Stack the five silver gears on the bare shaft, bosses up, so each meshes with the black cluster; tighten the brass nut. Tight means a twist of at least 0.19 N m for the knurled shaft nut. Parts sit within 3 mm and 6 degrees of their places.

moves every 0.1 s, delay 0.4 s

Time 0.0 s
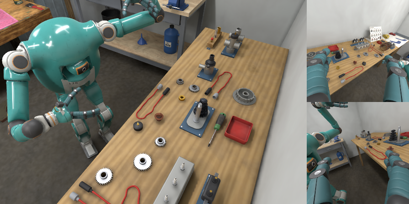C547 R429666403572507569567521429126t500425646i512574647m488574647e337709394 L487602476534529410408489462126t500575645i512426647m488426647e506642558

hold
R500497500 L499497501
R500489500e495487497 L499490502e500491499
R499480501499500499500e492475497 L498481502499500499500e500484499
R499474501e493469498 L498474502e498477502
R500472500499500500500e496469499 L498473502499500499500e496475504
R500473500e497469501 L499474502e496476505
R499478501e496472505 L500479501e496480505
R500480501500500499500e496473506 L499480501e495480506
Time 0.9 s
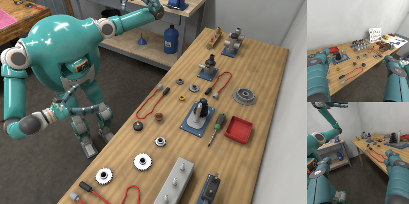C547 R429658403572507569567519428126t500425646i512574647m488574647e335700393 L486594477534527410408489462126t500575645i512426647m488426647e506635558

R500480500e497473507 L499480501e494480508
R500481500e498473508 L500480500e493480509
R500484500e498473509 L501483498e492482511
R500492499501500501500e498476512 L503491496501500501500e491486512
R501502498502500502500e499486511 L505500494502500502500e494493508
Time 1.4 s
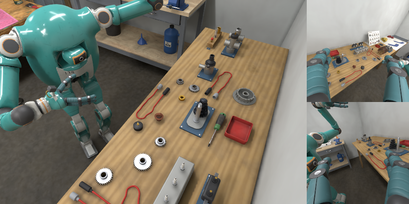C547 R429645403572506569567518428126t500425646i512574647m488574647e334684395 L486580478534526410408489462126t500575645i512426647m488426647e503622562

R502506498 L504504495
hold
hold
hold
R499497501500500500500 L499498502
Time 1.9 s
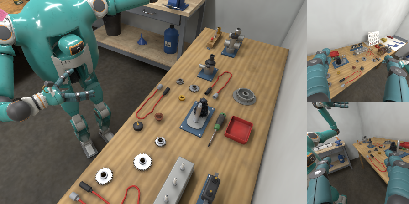C547 R429642403572506569567520429126t500425646i512574647m488574647e333674400 L487577476533529410408488462126t500575645i512426647m488426647e499616566

hold
R500499500
hold
hold
hold
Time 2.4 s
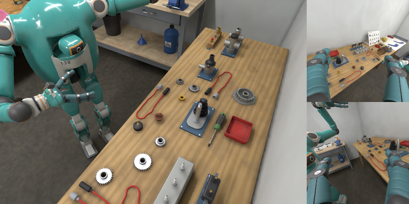C547 R429641403572506569567521429126t500425646i512574647m488574647e333674399 L487577476534529410408488462126t500575645i512426647m488426647e500616566

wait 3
L505506499502500500500t500498500i500502500m500502500
L510513497504500501500t500490500i500510500m500510500
L516520496506500502500t500488500i500512500m500512500
L520525496508500502500t500489500i500511500m500511500
L522528495509501503500t500492500i500511500m500511500
L523530495510501503500t500494500i500511500m500511500
L523532495512500503500t500494500i500511500m500511500
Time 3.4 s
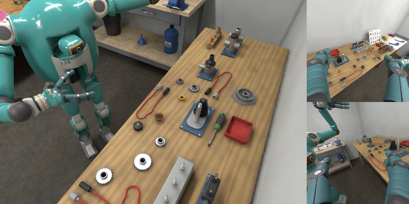C547 R429641403572507569567521429126t500425646i512574647m488574647e333674399 L490580475533533411408489462120t500569646i512432647m488432647e500620566

L523532495513500503500t500494500i500511500m500511500
L522531495513500503500t500493500i500511500m500511500
L522531495514500504500t500493500i500511500m500511500
L521531496514501504500t500492500i500511500m500511500
L520531497514501504500t500491500i500512500m500512500
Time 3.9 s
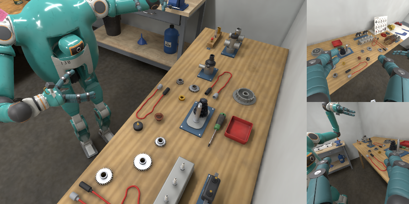C547 R429641403572507569567520429126t500425646i512574647m488574647e333674399 L503598473530551419408491461091t500557646i512449647m488449647e500625566

L519530498514500503500t500491500i500512500m500512500
L518529498513500503500t500491500i500512500m500512500
L517530497513501504500t500491500i500506500m500506500
L517532497514501504500t500489500i500505500m500505500
L517532498514500503500t500488500
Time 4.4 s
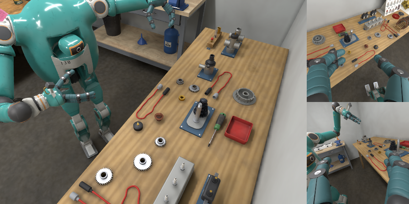C547 R429641403572507569567520429126t500425646i512574647m488574647e333674399 L515616471524573436408495460063t500546646i512465647m488465647e500620566

L517532499513500503500t500497499i500504499m500504499
L517532499513501504500t500490497i500509498m500509498
L516533500514501504500t500496499i500502499m500502499
L515536500514501503500t500489498i500506499m500506499
L515537501513501503500t500500501i500496501m500496501
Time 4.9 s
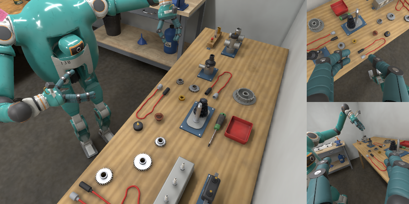C547 R429641403572507569567520429126t500425646i512574647m488574647e333674399 L525635471516590459408498460038t500530646i512475647m488475647e502619559

L515538502513500503500t500501501
L513538502512500502500
L511538502511500502500
L509538502510501502500
L506535502508501502500
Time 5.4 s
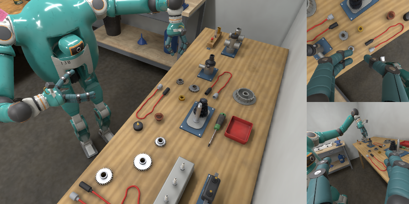C547 R429641403572507569567520429126t500425646i512574647m488574647e333674399 L533653472509598481408501462027t500523644i512479646m488479646e505625547

L504532501506500502500
L502525500
L501518500
L500509501
Le499505500
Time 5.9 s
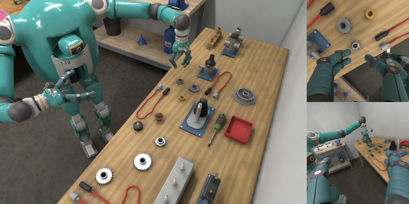C547 R429641403572507569567520429126t500425646i512574647m488574647e333674399 L538674473504600499407503463032t500525645i512476647m488476647e505632540

L500500500
hold
hold
L502506500500498500500
L504513501500496500500
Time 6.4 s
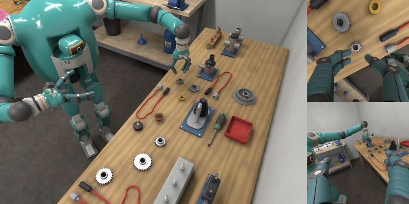C547 R429641403572507569567520429126t500425646i512574647m488574647e333674399 L538680473503600501407503463032t500525645i512476647m488476647e505635540

L505518501500494500500
L506520501500493500500
L505518502500494500500
L503514501500496499500
L502513500
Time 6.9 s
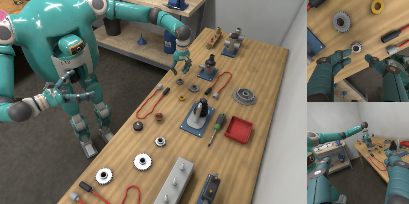C547 R429641403572507569567520429126t500425646i512574647m488574647e333674399 L539684474503600501409503459032t500525645i512476647m488476647e504637539

L501515500500499500500
L500514500
L500511500
L500506500
hold
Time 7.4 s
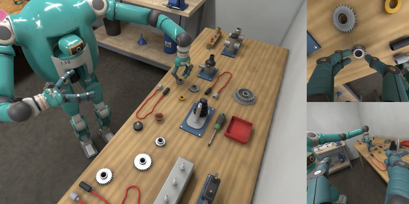C547 R429641403572507569567520429126t500425646i512574647m488574647e333674399 L541693474504600501413504452032t500525645i512476647m488476647e504641539

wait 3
Lt500495500i500505500m500505500
hold
Li500505500m500505500
Lt500501500i500505500m500501500
Lt500498499i500502499m500502499
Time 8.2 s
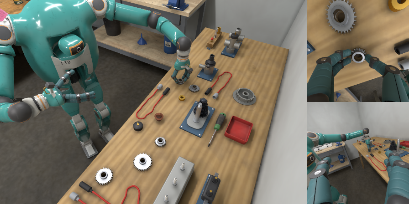C547 R429641403572507569567520429126t500425646i512574647m488574647e333674399 L541697474503600501413504451032t500525645i512476647m488476647e503642539

Lt500492497i500505498m500506498
Lt500487496i500507497m500509497
Lt500486495i500509497m500511497
L500494500
L500485500t500488496i500509497m500510497
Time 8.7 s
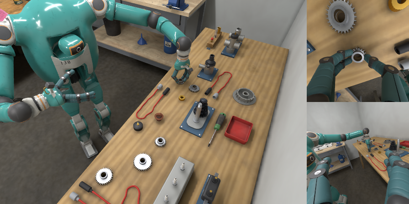C547 R429641403572507569567520429126t500425646i512574647m488574647e333674399 L541697474504600501413504451026t500523645i512481647m488479647e503642539

L499472498499500499500
L496461495496499498500
L490458489493498497500
L482461480491497496500
L476470472491497495500e501499497
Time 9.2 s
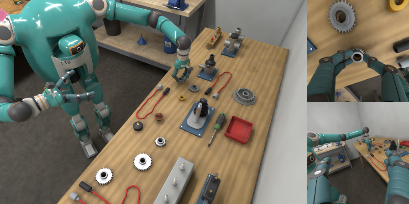C547 R429641403572507569567520429126t500425646i512574647m488574647e333674399 L541693474504600501413504451022t500520645i512481646m488481646e504639539

L472479466490497494500
L469485463489496494500
L469483462488496494500
L469485462488497494500
L469486463489497494500
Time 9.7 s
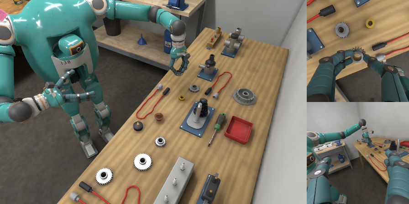C547 R429641403572506569567521429126t500425646i512574647m488574647e333674399 L533673463512598487415504447022t500520645i512481646m488481646e505636540

L470486463490497495500
L472487465491497496500
L476489471493498497500e495506474
L482491480495499498500
L490494488
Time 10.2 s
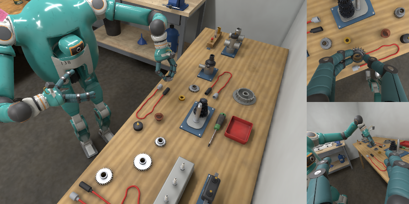C547 R429641403572507569567520429126t500425646i512574647m488574647e333674399 L516665442526591468419502441022t500520645i512481646m488481646e505638529

L496499495499500499500
hold
hold
hold
B502501501
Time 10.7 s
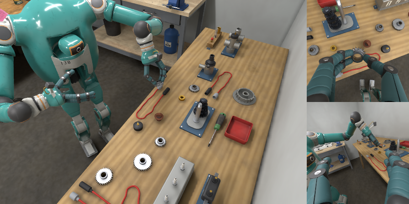C547 R429641403572507569567520429126t500425646i512574647m488574647e333674399 L507660429531586460421500438022t500520645i512481646m488481646e503639520

B509505505
B519512510
B529518515
B538523519
B545527523
B550531526
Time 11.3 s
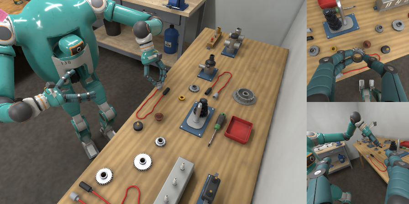C547 R434641402571506570568520430126t500425646i512574647m488574647e339674397 L511659430532586460422500437022t500520645i512481646m488481646e507640520

B552533528
B554534529
B555534529
B553533528
B548531526
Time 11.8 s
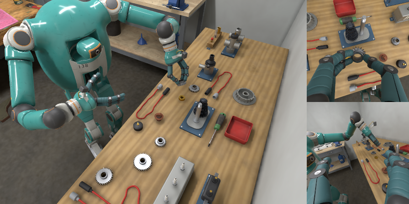C547 R467641398565506576573520435126t500425646i512574647m488574647e376674385 L542660432535586463427500431022t500520645i512481646m488481646e532640522

B542526522
B535522519
B527516515
B518511510
B508505504
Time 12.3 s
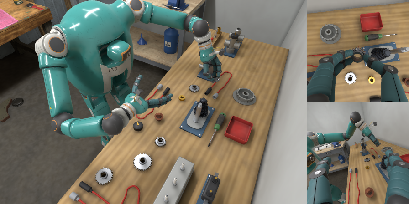C547 R510642398556507582580521444126t500425646i512574647m488574647e419674375 L581661439538586467435500424022t500520645i512481646m488481646e561640528

hold
hold
hold
hold
hold
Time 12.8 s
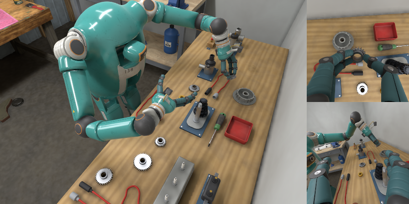C547 R526641399553507585582521447126t500425646i512574647m488574647e433674373 L595661443539586469438500421022t500520645i512481646m488481646e569640530

hold
hold
R499501499498501502500t500507500i500494500m500494500 L496499496502504500500
R499502498495502504500t500512500i500488500m500488500 L493500492503508500500
R498503497492503505500t500511500i500489500m500489500 L490499489504512500500
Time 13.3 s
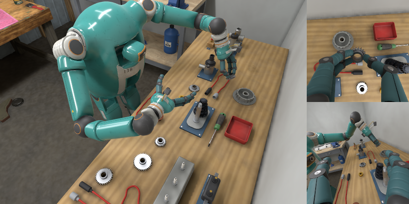C547 R525641399553507584582521447126t500425646i512574647m488574647e432674373 L594660443540586469438500421022t500520645i512481646m488481646e569640530

R497504497490504506500t500509499i500490499m500490499 L488499487506515499500
R497504497489505507500t500507500i500489500m500489500 L487498486507517498500
R497504496488505508500t500506500i500489500m500489500 L488499487506517498500
R497504496488505509500t500506500i500488500m500488500 L489499488506517498500
R497505497488505509500t500506500i500489498m500489498 L489499489506518498500
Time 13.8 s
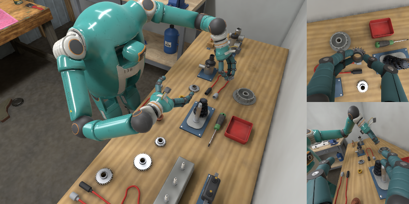C547 R525643398556517581579520442108t500437646i512562647m488562647e430671369 L591660440535588468428504431022t500520645i512481646m488481646e570638526

R497505496488505508500t500507500i500489494m500489494 L489498489505517497500
R497505496487505508500t500508500i500488488m500488488 L489499489505517497500
R496505496488505508500t500509499i500487486m500487486 L490499489506517497500
R496506496488505508500t500509495i500489489m500489489 L491499489506518497500
R497506496488504508500t500509491i500490494m500490494 L490499489505518497500
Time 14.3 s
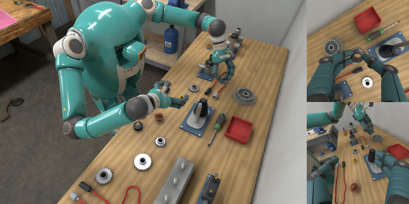C547 R523646396558543569570517430082t500446646i512545646m488545646e427661362 L584660433528591468410514460022t500520645i512481646m488481646e570635520

R497506496488504509500t500509488i500496498m500496498 L490499489505518497500
R497507495488505509500t500512488i500495500m500495500 L490499490506517497500
R496508495487505508500t500510492 L490498489506517498500
R495509495487505508500t500508496 L490499489506517498500
R496509494488505508500t500506499 L490499489507517499500e496496482
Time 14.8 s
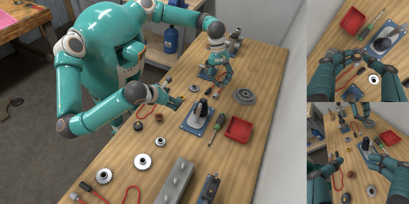C547 R521650393555566551561509421050t500460640i512527631m488527631e427652358 L579659426523592470403523494022t500520645i512481646m488481646e570632513

R495511492488505508500t500495503i500499499m500499499 L490499489508517500500e495496479
R493514490488505508500t500503500i500499500m500499500 L490498488508517500500
R491519487489504509500 L490499487508516501500
R489524484491504509500 L489498487509515501500
R488529481493503510500 L489498487510514502500e491485475
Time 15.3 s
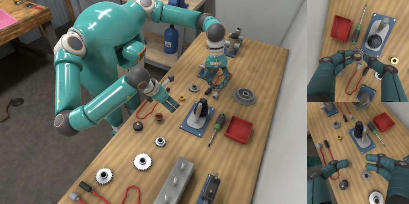C547 R519655390548583527552498415033t500473630i512524631m488524631e429644355 L573659420517595475407524529022t500520645i512481646m488481646e568628503

R487533480494502511500 L489499488510513503500e490481476
R489534482496502511500 L492499490508510502500e491483480
R490534484497502512500 L494499493505506501500e493488486
R493532489497502512500 L497500497503503501500e496494493
R496527493497502510500i500501500m500501500
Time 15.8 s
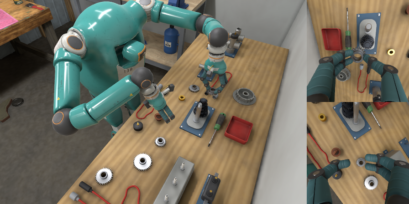C547 R513668380533594508547491412030t500475630i512523631m488523631e427643355 L567658414508599489420513558022t500520645i512481646m488481646e564621490

R498523496498501506500
R499518498499500502500
R499510499
R500503500
hold
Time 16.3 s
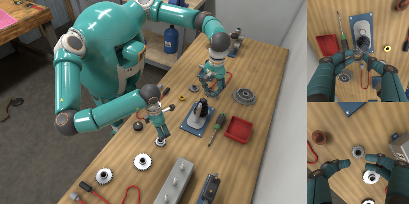C547 R509686373514599502546495411030t500476630i512523631m488523631e429646356 L565658411505600496425507566022t500520645i512481646m488481646e562618486

hold
hold
R501508501 L492501493500498500500
R503516501 L483503486500496500500
R504523501 L476504481500494500500
R504524501 L474506480500494500500
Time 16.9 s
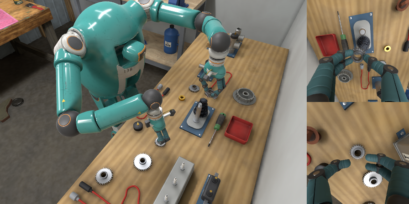C547 R509690373513599501546495411031t500476630i512524631m488524631e429647357 L565658411505600496425507565022t500520645i512481646m488481646e562618486

R502520501 L482510486500496500500
R501513501 L493514494
R501506501 L498515499
L500515501
L500514500
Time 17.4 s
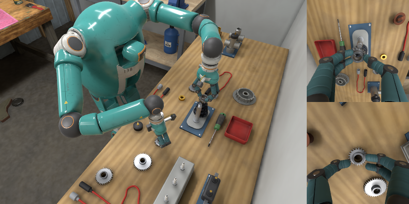C547 R510700374513599501546495411031t500476630i512524631m488524631e429652359 L554661403505600496420507559022t500520645i512481646m488481646e556619477

R500501500m500499500 L500514500
Rt500499501 L500519500
L500527501
L500531501
Rt500499501 L500531501
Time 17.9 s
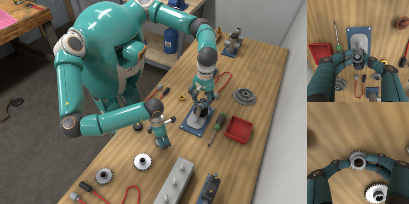C547 R510702374513599501546495411030t500476629i512524631m488524630e429653359 L554669402506600496419507558022t500520645i512481646m488481646e556623478

L500528501t500490497i500510497m500510496
L500523501
Rt500498501 L500517501
L500511501
L500506501
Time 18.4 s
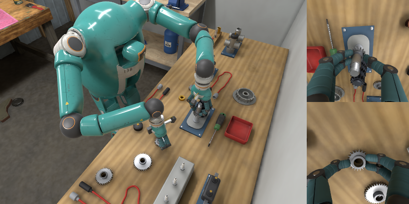C547 R510702374513599501546495411030t500476629i512524631m488524630e429653359 L554684402506600496419507558022t500520645i512481646m488480646e556631479

hold
hold
hold
Rt500504501i500495500m500495500 L500500501t500494499i500505499m500505499
Lt500501500i500501500m500501500
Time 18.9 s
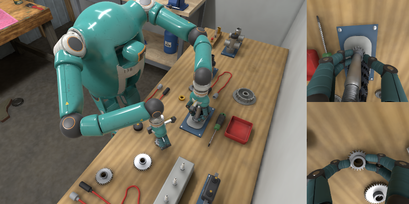C547 R511702374513599501546495411031t500475629i512524631m488523630e430653359 L554691402506600496419507558022t500520645i512481646m488481646e556634479

Ri500495500m500499500 Lt500501500i500498500m500498500
Rt500498500i500499500m500500501 L500500501t500503500i500497500m500497500
Rt500502498i500497498m500497499 Lt500503500i500496500m500496500
Rt500506496i500493496m500493497 Lt500507500i500493500m500493500
Rt500511495i500491495m500491496
Ri500492497 Lt500505500i500495500
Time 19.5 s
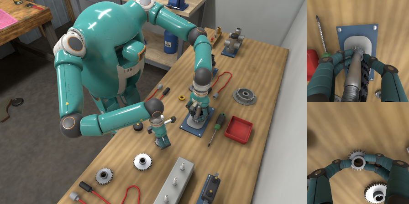C547 R510702374513599501546495411025t500478629i512521631m488521630e430653359 L554691402506600496419507558027t500522645i512478647m488479646e556634479

Ri500491497m500491497
Rt500510496 Lm500499500
hold
L500499500
L500493500
L500483500
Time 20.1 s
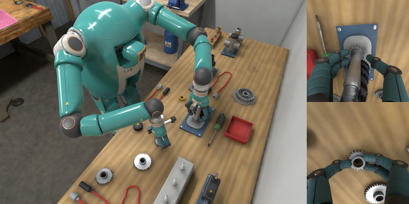C547 R510702374513599501546495411023t500479629i512519630m488519630e429653359 L554691402506600496419507558041t500530646i512471647m488472647e556634479

R500495500 L500471499
R500485500 L500459499e502482497
R501470500498499498500 L500450500e501477497
R502458502494497495500 L500448500e500473496
R508451505491495493500 L505450505498496499500e504474504
R515453509491493493500 L513459514495491498500
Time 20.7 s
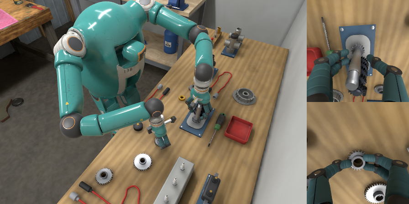C547 R510700374513599501546495411022t500479629i512519630m488519630e430652358 L554681402506600496419507558041t500530646i512471647m488472647e557628478

R525458513493491494500 L521472522492487497500
R533466518495490495500 L527490528491485496500
R540474521499490498500 L530503530491485496500
R544481522503489502500 L529506529491486496500
R543487521505490506500 L527506528491485496500
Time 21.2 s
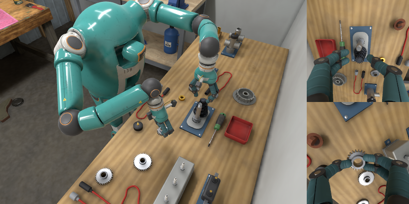C547 R515677376524597490552479417022t500479629i512519630m488519631e436642356 L557655406509599491414512550041t500530646i512471647m488471647e561617485

R540490520507491509500 L527506528491485496500
R533492517507493510500e541480523 L527507528491485496500
R522494512505495508500e528478516 L528507528491485496500e505511540
R512496506503498504500e514483509 L529507530491486496500e503511541
R504499502 L530507531491486496500
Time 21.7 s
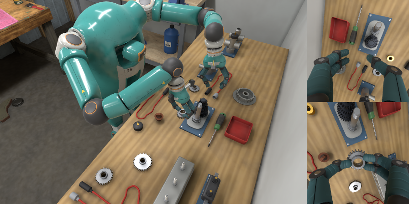C547 R540665389520598500569486429022t500479629i512519630m488519631e461634366 L575657423523594477405527517041t500530646i512471647m488471647e570621509

L527505527493488497500
R500500500 L520505520495492498500
L512503512
L506501505499499499500
L501500501
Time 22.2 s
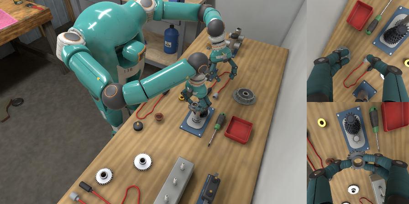C547 R546663393512599505573495432022t500479629i512519630m488519631e469628371 L589660438536588470407535489041t500530646i512471647m488471647e571625530

hold
hold
hold
Lt500503501i500498501m500497501
Lt500513503i500487503m500487503
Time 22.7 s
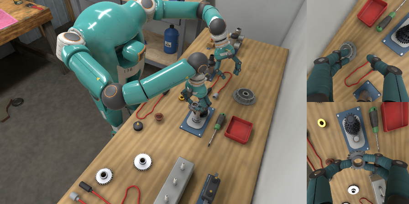C547 R546663393512599505573495432022t500479629i512519630m488519631e469628371 L594661443539586468408536483041t500530646i512471647m488471647e571626535

Lt500529504i500476503m500471503
Lt500535501i500463500m500466501
Rm500490495 Lt500530498i500466497m500467497
hold
Lt500512496m500489497
hold
Lt500504498
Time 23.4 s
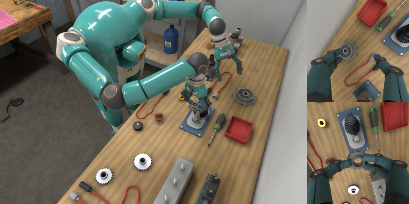C547 R546663393512599505573494432022t500479629i512519630m488519631e469628371 L594661443539586468408536483101t500560649i512442650m488442650e571626534

R504500504 Lt500492500i500508500m500508500
R511501512499503501500 Lt500487500i500512500m500512500
R517503518499505502500 Lt500488500i500511500m500511500
R520506522499505501500 Lt500491499i500510499m500511499
R516510517499504501500 Lt500493500i500510500m500511500
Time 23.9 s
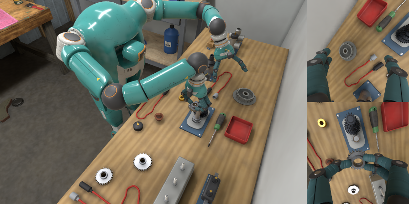C547 R546663394512599505573495432022t500479629i512519630m488519631e470628371 L594661443539586468408536483126t500574645i512428647m488428647e571626534

R507513508 Lt500494500i500511500m500511500
R501514501 Lt500494500i500512500m500512500
R499514500 Lt500493500i500511498m500512496
R500514500 Lt500493500i500511493m500512492
R500516500 Lt500492500i500512487m500513485
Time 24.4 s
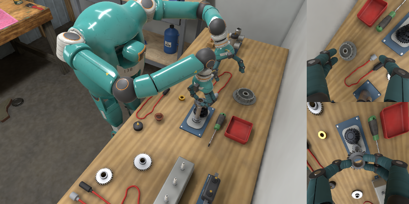C547 R554667402510599503568495426022t500479629i512519630m488519631e478628380 L594661443539586468408536483096t500559646i512445647m488445647e571626534

R500522500 Lt500492497i500512486m500512487
R500527500 Lt500491494i500511490m500511492
R499529500 Lt500491491i500511495m500509497
R500526500 Lt500489487i500503498m500504499
R500521500 Lt500489489i500505499m500504499
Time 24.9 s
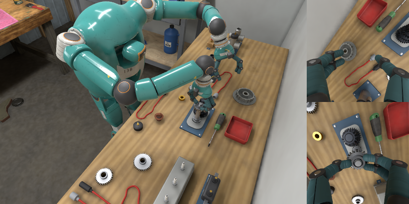C547 R554676402510599503568495427022t500479629i512519630m488519631e477633380 L594661443539586468408536483067t500548646i512464638m488466636e571626534

R500514500 Lt500491493i500503500m500502500
R499508500 Lt500493497
Lt500494499
Lt500505503m500502499
R500500500 L500500500t500498501m500501500
